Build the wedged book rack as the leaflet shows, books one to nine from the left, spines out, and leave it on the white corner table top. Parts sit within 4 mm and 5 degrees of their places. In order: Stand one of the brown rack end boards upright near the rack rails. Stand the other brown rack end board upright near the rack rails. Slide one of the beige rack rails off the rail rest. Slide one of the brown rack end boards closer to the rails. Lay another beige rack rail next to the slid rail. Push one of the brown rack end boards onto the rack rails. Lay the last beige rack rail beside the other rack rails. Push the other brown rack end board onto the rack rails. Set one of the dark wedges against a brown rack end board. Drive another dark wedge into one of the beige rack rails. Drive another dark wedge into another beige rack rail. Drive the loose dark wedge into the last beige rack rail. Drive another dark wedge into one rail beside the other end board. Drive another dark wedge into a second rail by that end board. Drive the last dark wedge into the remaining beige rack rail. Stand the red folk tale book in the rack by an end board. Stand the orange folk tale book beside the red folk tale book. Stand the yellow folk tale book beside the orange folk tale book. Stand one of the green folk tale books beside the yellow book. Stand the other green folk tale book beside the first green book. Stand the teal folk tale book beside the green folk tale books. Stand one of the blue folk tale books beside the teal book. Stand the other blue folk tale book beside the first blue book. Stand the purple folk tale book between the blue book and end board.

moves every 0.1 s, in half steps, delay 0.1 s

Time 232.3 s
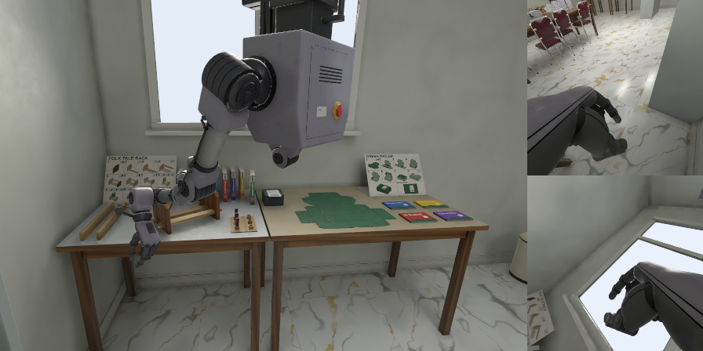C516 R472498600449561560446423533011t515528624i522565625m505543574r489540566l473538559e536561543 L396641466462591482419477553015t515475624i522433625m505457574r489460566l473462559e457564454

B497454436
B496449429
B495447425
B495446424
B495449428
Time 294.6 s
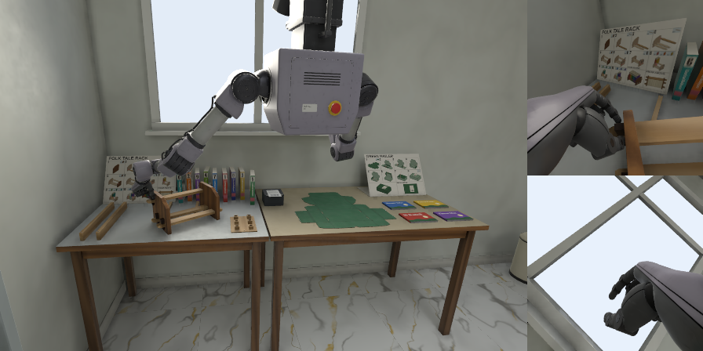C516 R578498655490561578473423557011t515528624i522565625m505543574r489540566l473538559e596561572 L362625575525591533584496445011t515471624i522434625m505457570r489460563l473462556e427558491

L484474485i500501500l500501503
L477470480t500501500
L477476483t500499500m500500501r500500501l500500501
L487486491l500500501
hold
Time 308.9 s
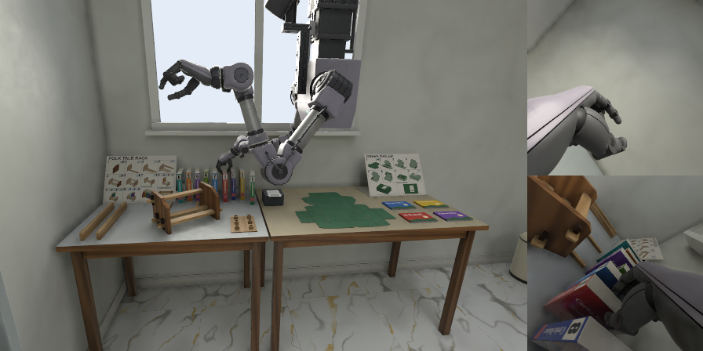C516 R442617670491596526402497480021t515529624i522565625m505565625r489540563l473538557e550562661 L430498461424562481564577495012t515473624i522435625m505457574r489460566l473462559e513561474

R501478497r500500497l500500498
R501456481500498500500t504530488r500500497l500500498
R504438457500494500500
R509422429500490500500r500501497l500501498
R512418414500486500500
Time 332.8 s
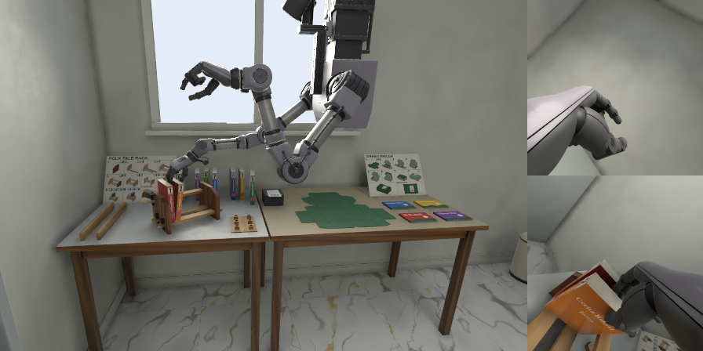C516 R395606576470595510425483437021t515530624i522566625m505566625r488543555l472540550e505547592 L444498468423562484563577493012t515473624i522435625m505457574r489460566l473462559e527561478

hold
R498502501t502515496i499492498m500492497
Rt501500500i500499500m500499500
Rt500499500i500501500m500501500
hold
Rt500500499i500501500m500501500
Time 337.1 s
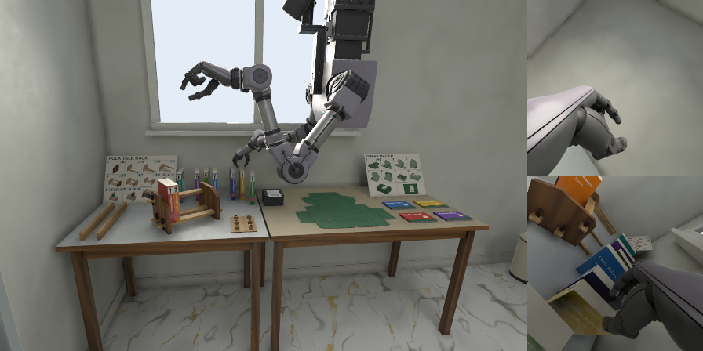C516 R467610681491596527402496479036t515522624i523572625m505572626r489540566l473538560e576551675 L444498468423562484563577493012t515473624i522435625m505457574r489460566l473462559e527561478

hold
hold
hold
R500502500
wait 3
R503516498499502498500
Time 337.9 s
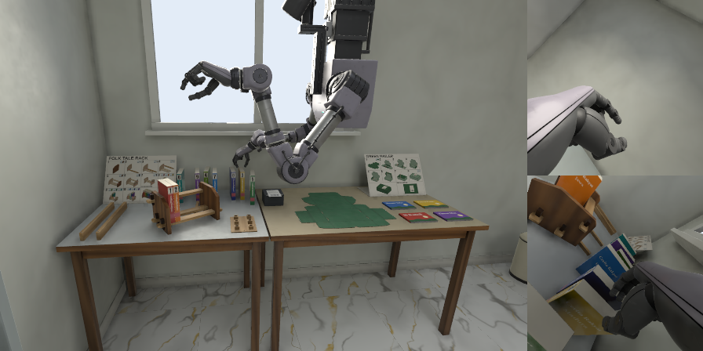C516 R467610681491596527402496479036t515522624i523572625m505572626r489540566l473538560e575551675 L444498468423562484563577493012t515473624i522435626m505457574r489460566l473462559e527561478

R505532497
R504536495
R501528497
R500516500
hold
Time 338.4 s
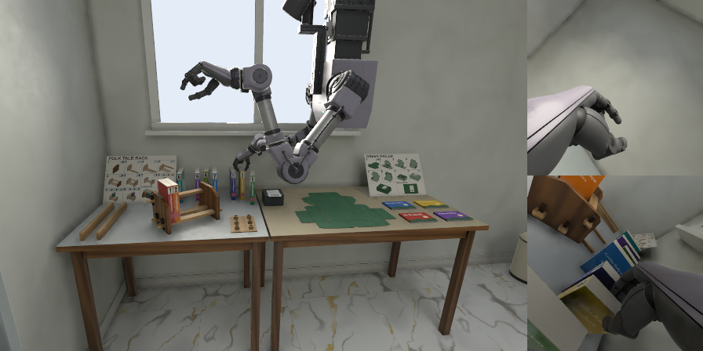C516 R468617681492596526402497480036t515522624i523572625m505572626r489540566l473538560e575557670 L444498468423562484563577493012t515473624i522435626m505457574r489460566l473462559e527561478

hold
hold
Rt500503500i500497500m500496500
Rt500505500i500495500m500494500
hold
Rt500504500i500495500m500494500
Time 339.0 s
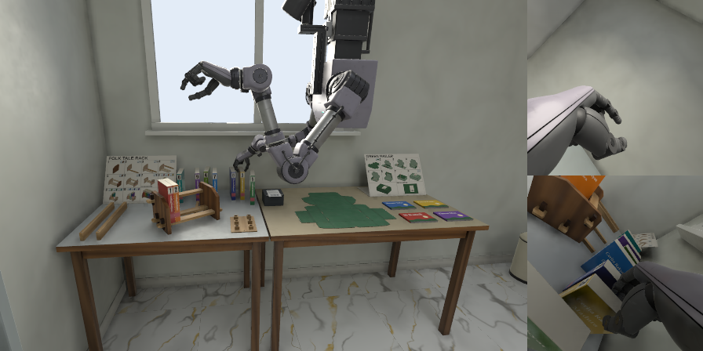C516 R468617681492596526402497480029t515525624i522569625m505568626r489540566l473538560e575557670 L444498468423562484563577493012t515473624i522435625m505457574r489460566l473462559e527561478

Rt500504500i500495500m500494499
Rt500499500i500495500m500499499
Rt500506499i500498500m500497499
Rt502519495i499493498m500491497r500500498l500500498
Rt503530489i499488495m500486494r500500497
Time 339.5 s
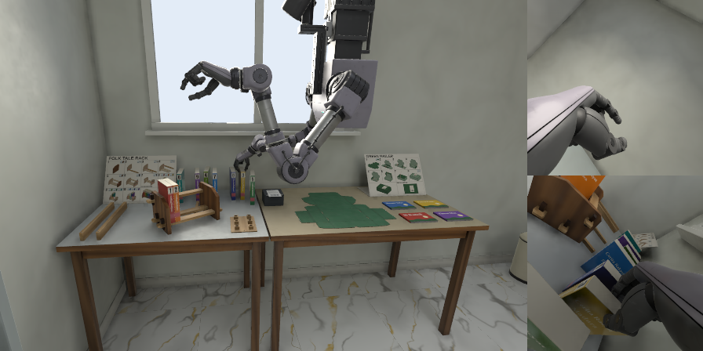C516 R468617681492596526402497480023t515527624i522565626m505565626r489540565l473538559e575557670 L444498468423562484563577493012t515473624i522435626m505457574r489460566l473462559e527561478

Rt504532487i499485494m500484493l500500497
R501496502t504532487i499484494m500483492r500500497
R500484500r500500497l500500498
R502464487l500500498
R505444462500496500500r500500497l500500498
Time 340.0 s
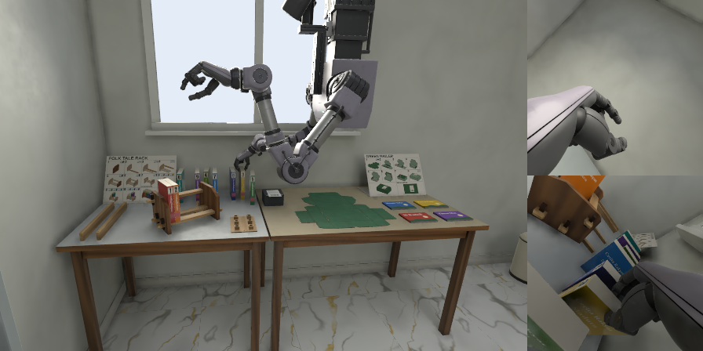C516 R468614680492596526402497480021t515529624i522565625m505564625r489540560l473538556e576555672 L444498468423562484563577493012t515473624i522435625m505457574r489460566l473462559e527561478

R512428435498494501500
R517420411498492501500m500483493r500501497l500501498
R514418399500492500500
R508416393498490501500
R499414393498488501500r500501499l500501498
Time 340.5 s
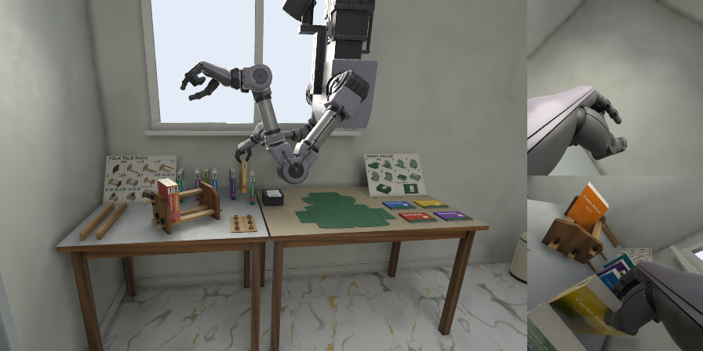C516 R472593656489596525404496473021t515529624i522565625m505564626r488541557l473539553e579555671 L444498468423562484563577493012t515473624i522435626m505457574r489460566l473462559e527561478

R491416396498486501500
R475420396498484501500
R457424397499482503500r500501499l500501499
R436436401499482503500
R419450406498482501500
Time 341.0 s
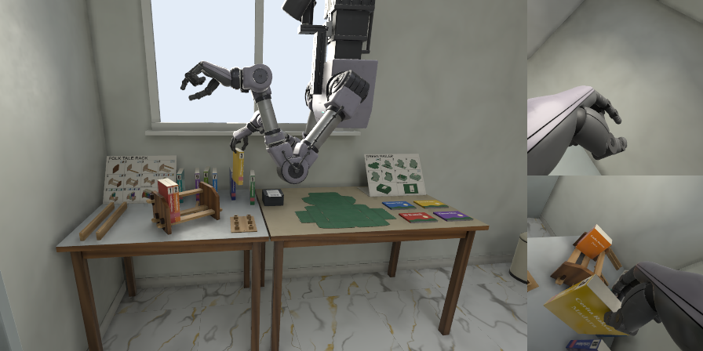C516 R464573629483596523409493460021t515529624i522565625m505564626r488542556l472540551e557576632 L444498468423562483563577493012t515473624i522435626m505457574r489460566l473462559e527561478

R405464410500482500500
R396480415501482502500
R395494418499484503500
R396504422499486503500
R392512420499486503500
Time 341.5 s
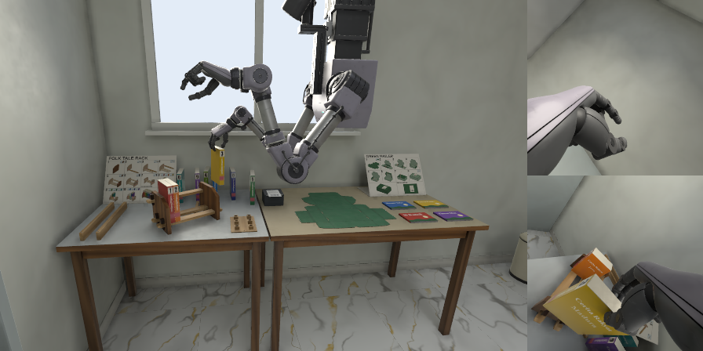C516 R436570606480596519416493446021t515529624i522565625m505564626r488543556l472540551e530569601 L444498468423562483563577493012t515473624i522435626m505457574r489460566l473462559e527561478

R391516418499488503500
R395520418498490504500
R397522417498490504500
R407532423499492505500
R420544431497494507500
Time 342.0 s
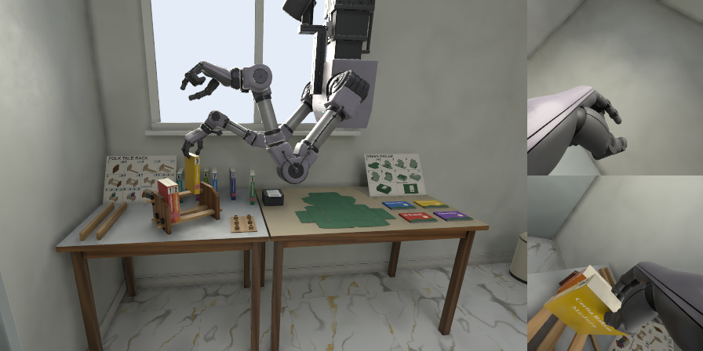C516 R408577584477596516422492438021t515529624i522565625m505564626r488543556l472540551e513555590 L444498468423562483563577493012t515473624i522435626m505457574r489460566l473462559e527561478

R447562457493496509500
R476578487491498512500
R500578507490500515500
R505566513491500512500
R502542511493500509500
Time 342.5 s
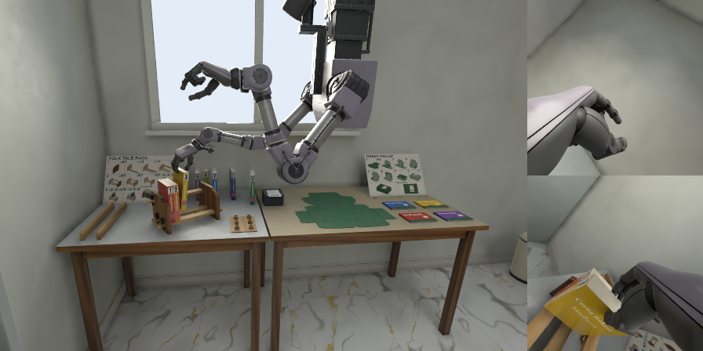C516 R401595579468594510425481437021t515529624i522565625m505564626r488543556l472540551e513556592 L444498468423562484564577493012t515473624i522435625m505457574r489460566l473462559e527561478

R500516504
hold
hold
hold
R495508499503500501500
R489518497506498499500t502531487
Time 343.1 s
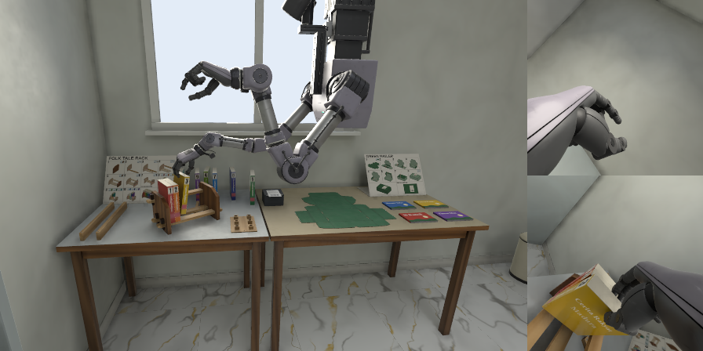C516 R401598580467594509425479437021t515529624i522565625m505564626r488543556l472540551e514557592 L444498468423562484563577493012t515473624i522435626m505457574r489460566l473462559e527561478

R491520496508498498500
R492516498508500498500
R496516498
R497512499
R498510501
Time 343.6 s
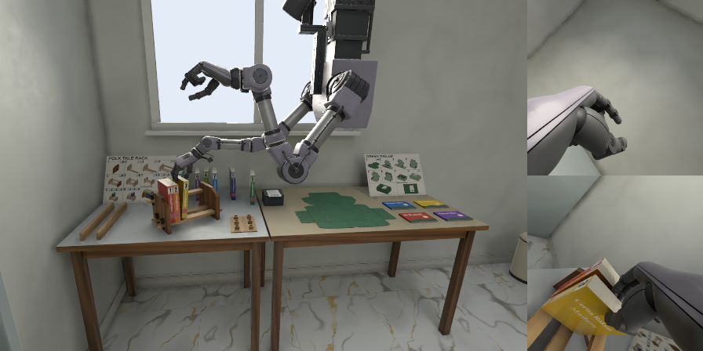C516 R400604579469594514425485436021t514529624i522564625m505565626r488543556l472540551e511554592 L444498468423562484563577493012t515473624i522435626m505457574r489460566l473462559e527561478

R498508501
R498504501
hold
R502500499t505531488m500482492
hold
hold
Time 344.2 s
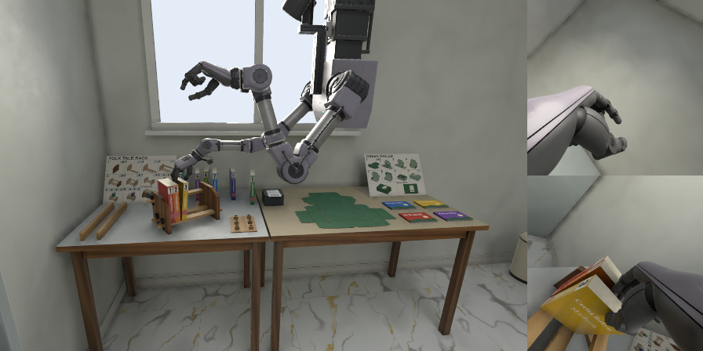C516 R399605579468594514425484436021t514529624i522564625m505565626r488543556l472540551e511554592 L444498468423562484563577493012t515473624i522435625m505457574r489460566l473462559e527561478

R502496499498502501500
R503492498
R501498497498502504500
R499502498498502504500
R500502500
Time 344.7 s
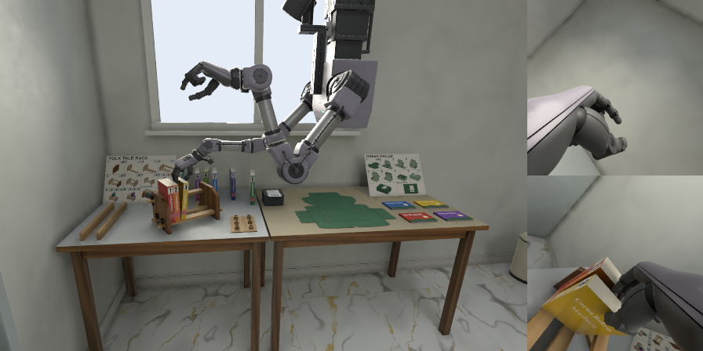C516 R400605579467594513424482437021t515529624i522564625m505564626r488543556l472540551e512555592 L444498468423562484563577493012t515473624i522435626m505457574r489460566l473462559e527561478

R500502500500502500500
hold
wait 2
R500498500
hold
hold
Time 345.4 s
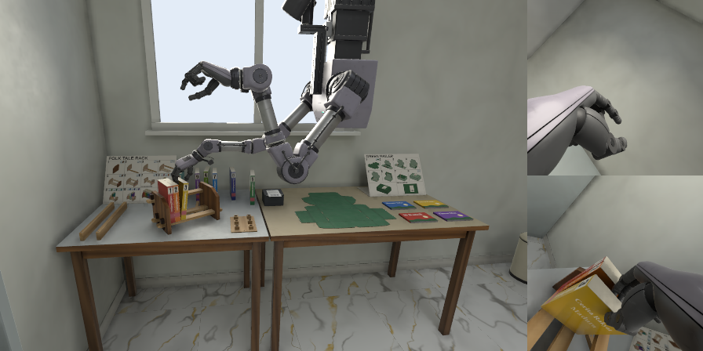C516 R400605579468594513424483438021t515529624i522564625m505564626r488543556l472540551e512555591 L444498468423562484563577493012t515473624i522435626m505457574r489460566l473462559e527561478

hold
R500498500
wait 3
R500500500t503523493i499488497m500487495
Rt501507498i500497499m500496498
Rt500499500i500501500m500501500
hold
Ri500501500m500501500
Rt500500499i500501500
Rt500497500i500503500m500503500
Rt500495500i501506500m500506499r500499503l500499503
Ri500505500m500505499r500499505l501498505
Rt501498500i500502500m500502499r500499505l501498506
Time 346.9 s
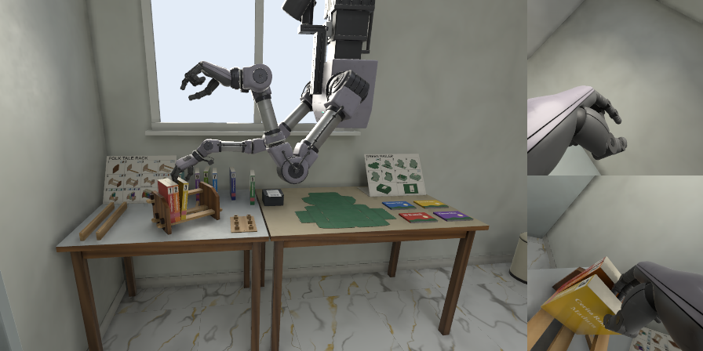C516 R400605579467594513424482438033t514523624i523571625m505570626r488542557l472540552e512555591 L444498468423562484563577493012t515473624i522435626m505457574r489460566l473462559e527561478

R497500499t501500500i500499500r500499506
R493496497r500499505l500499503
R491492493t500501500r500499504l500500502
R490488492r500499503l500500502
R490486492
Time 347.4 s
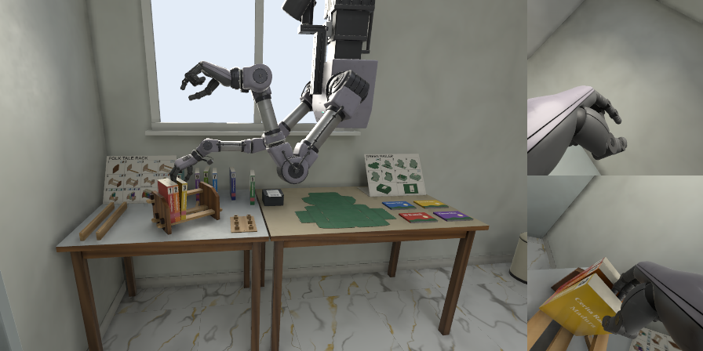C516 R399604578467594513424482438033t515522624i523570625m505571625r489540565l473538559e511553591 L444498468423562484563577493012t515473624i522435626m505457574r489460566l473462559e527561478

R491486493i500501500r500500501
R492482495i500502500
R495468503i500503500
R498462520501504497500i500504500
R509484562501512495500i500501500
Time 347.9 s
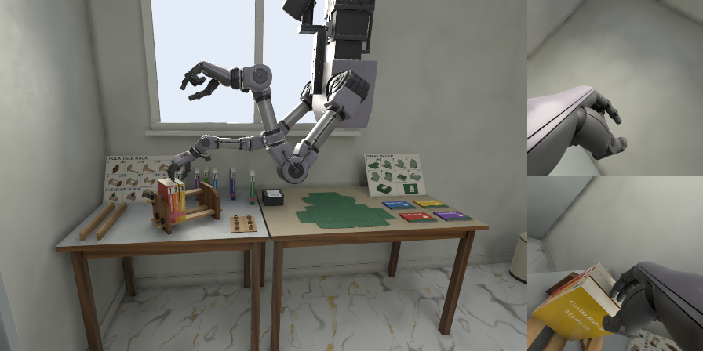C516 R397598578468594513424482438033t515523624i523571625m505571625r489540566l473538559e510552591 L444498468423562484563577493012t515473624i522435626m505457574r489460566l473462559e527561478

R515506600501518495500
R519516621501520495500
R517516623501520495500
R519518626500522493500
R519518626502522492500
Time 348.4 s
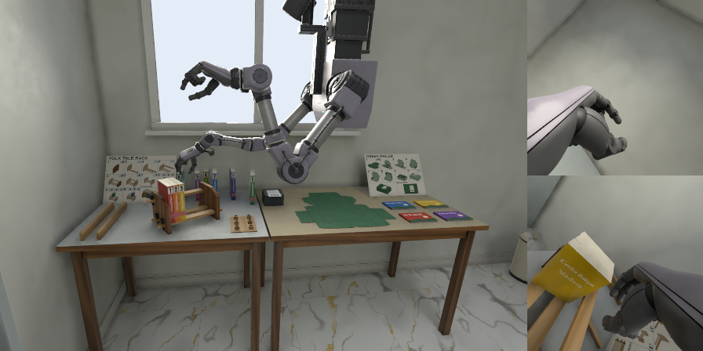C516 R401600607475595519413487452034t515523624i523571625m505571625r489540566l473538559e513559606 L444498468423562484563577493012t515473624i522435626m505457574r489460566l473462559e527561478

R519516626502522492500
R518514624501522495500
R518516624501522495500
R518518624502522492500
R518516624502522492500
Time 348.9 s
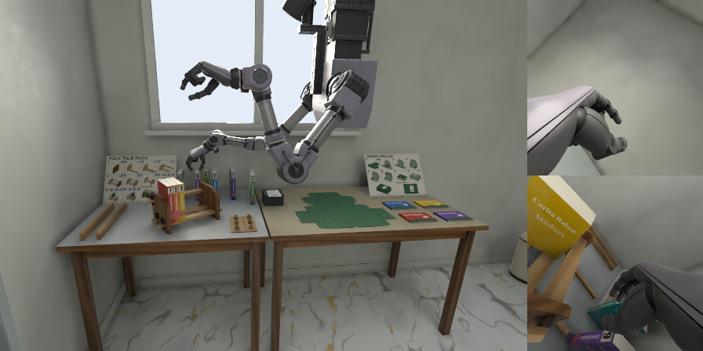C516 R407605641487596524404494471034t515523624i523571625m505571625r489540566l473538559e515559624 L444498468423562484563577493012t515473624i522435626m505457574r489460566l473462559e527561478

R517516627503522493500
R517516618501522495500
R514514606501520495500
R511510582502514496500
R508506553503508498500
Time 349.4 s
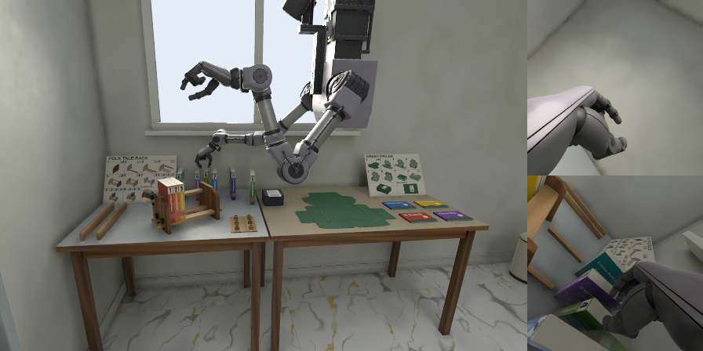C516 R412609673498596527400500491034t515523624i523571625m505571625r489540566l473538559e512552637 L444498468423562484563577493012t515473624i522435626m505457574r489460566l473462559e527561478

R505504525502504499500
hold
hold
hold
R499516498
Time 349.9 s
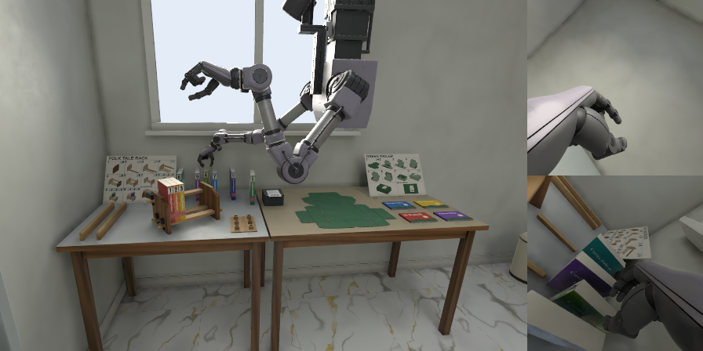C516 R413610678499596527400501493034t515523624i523571625m505571625r489540566l473538559e511551638 L444498468423562484563577493012t515473624i522435626m505457574r489460566l473462559e527561478

R497530499
R499534498
R500528500
R500516500
hold
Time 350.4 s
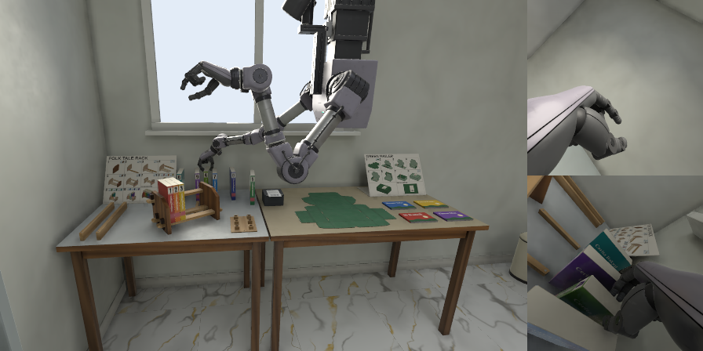C516 R412616678499596528400501493033t515523624i523571625m505571625r489540566l473538559e508548637 L444498468423562484563577493012t515473624i522435625m505457574r489460566l473462559e527561478

hold
R502502499500502500500
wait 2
Rt500501500i500499500m500499500
R500500500t500504500i500496500m500496500
hold
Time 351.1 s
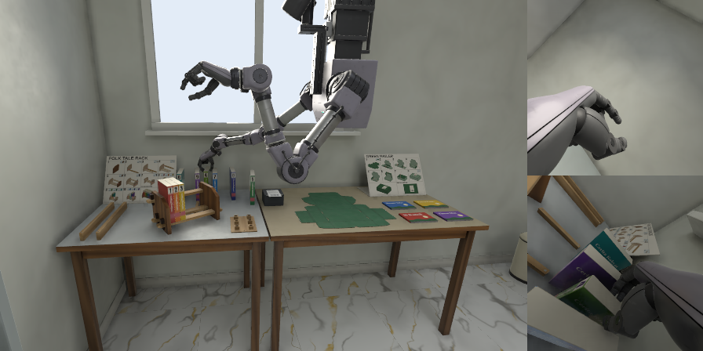C516 R413617678499596528400501494032t515524624i523571625m505570625r489540566l473538559e508549636 L444498468423562484563577493012t515473624i522435625m505457574r489460566l473462559e527561478

Rt500504500i500496500m500496500
Rt500504500i500496500m500496500
Rt500499500i500496500m500496500
Ri500496500m500501500
Rt501512497i500496499m500496498r500500499l500500499
Rt502525492i499492497m500491496r500500497l500500497
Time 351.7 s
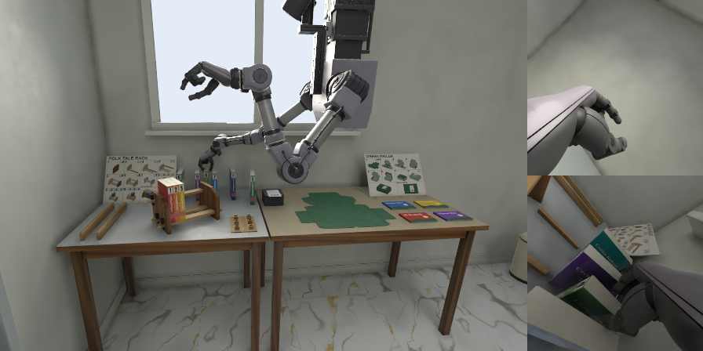C516 R412617678499596528400501494025t515526624i522565625m505566625r489540566l473538559e508549636 L444498468423562484563577493012t515473624i522435625m505457574r489460566l473462559e527561478

Rt503534487i499487495m500485494
R500498500t503531488i499486495r500500497
R498488501i499485495r500500497l500500498
R499474498l500500498
R501442483501496502500m500484493r500500497l500500498
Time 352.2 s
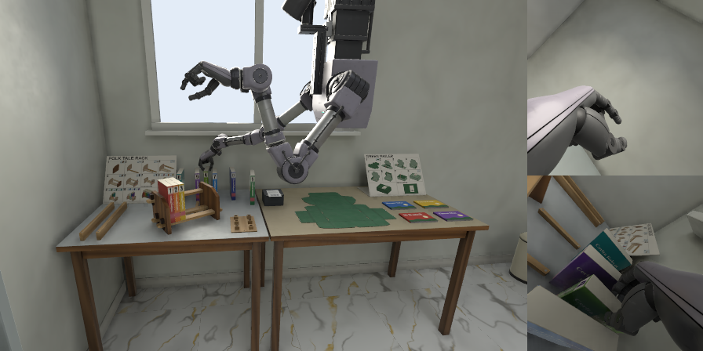C516 R413615678499596528400501494021t515529624i522565625m505565625r489540561l473538555e509550637 L444498468423562484563577493012t515473624i522435626m505457574r489460566l473462559e527561478

R506414464501492502500r500500497l500500498
R511396444500490500500
R513388432498488501500t504530488r500501497l500501498
R511388421498488501500
R512392414499488498500
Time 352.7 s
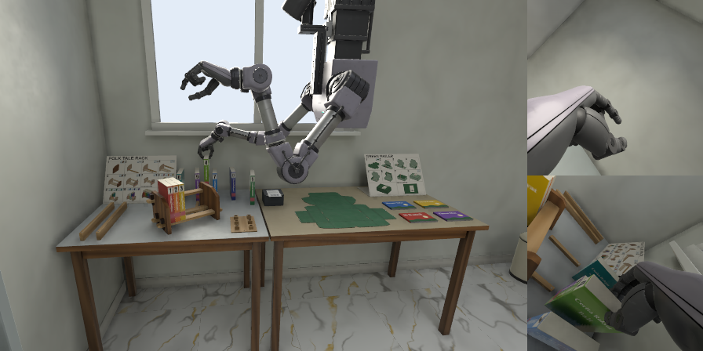C516 R416588662495596528401499484021t515529624i522565625m505565625r488541557l473538553e518558636 L444498468423562484563577493012t515473624i522435626m505457574r489460566l473462559e527561478

R509398406499486498500r500501499l500501499
R505404399498486501500
R503418389498484501500
R497434378498484501500r500501499l500501499
R490458371498482501500
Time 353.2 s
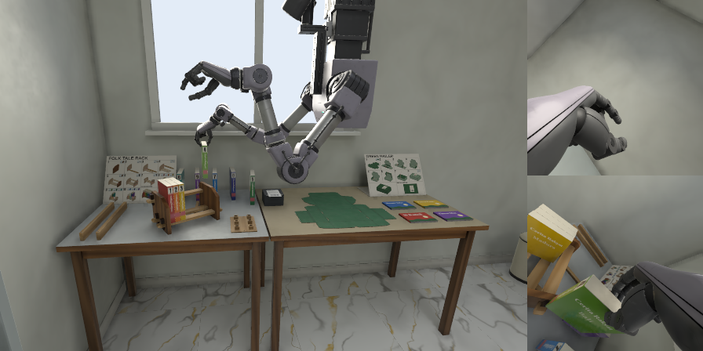C516 R418566633491596526404498471021t515529624i522565625m505565625r488542556l472540552e513559620 L444498468423562484563577493012t515473624i522435625m505457574r489460566l473462559e527561478

R485482369498478501500
R481506370498476501500
R474524374499476503500
R469538374499472503500
R467550382499470503500
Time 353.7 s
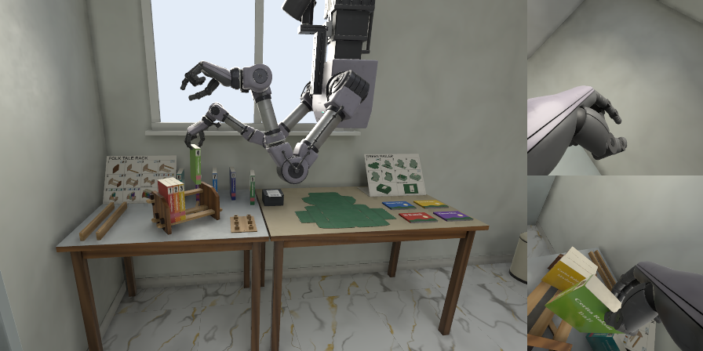C516 R411569598484596523413497450021t515529624i522565625m505565625r488543555l472540551e511555595 L444498468423562483563577493012t515473624i522435626m505457574r489460566l473462559e527561478

R468564400498472504500
R475574427494478506500
R488582465493488509500
R502586499493496509500
R506572515493498509500
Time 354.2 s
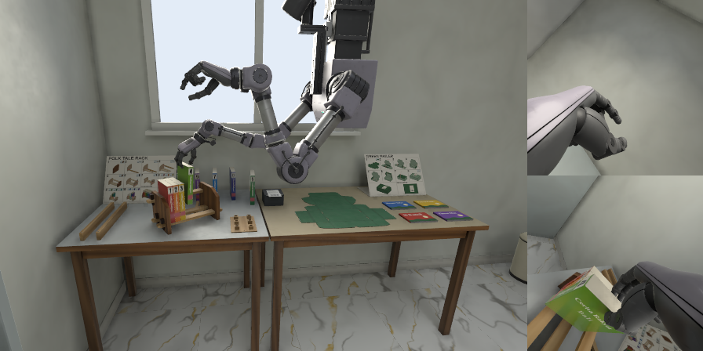C516 R407590582476596516423491437021t515529624i522565625m505565625r488543555l472540551e514556590 L444498468423562484563577493012t515473624i522435626m505457574r489460566l473462559e527561478

R502556515495500508500
R500528507
hold
R501496502498500501500
R499496503
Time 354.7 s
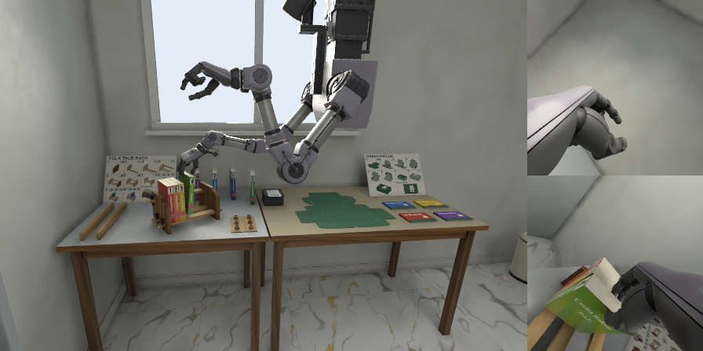C516 R407598584473595514423487437021t515529624i522565625m505565625r488543555l472540551e517559593 L444498468423562484563577493012t515473624i522435625m505457574r489460566l473462559e527561478

hold
hold
hold
hold
hold
